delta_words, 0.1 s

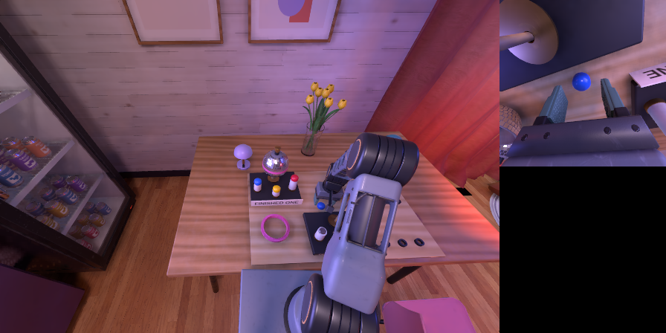R 331 714 455, -1 100 -1, -99 -1 12, 57. Base. Camera 776, 0 73 68, 100 0 0

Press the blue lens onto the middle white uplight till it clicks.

R right 4 down 2 away 2 tipaway 0 B500500500
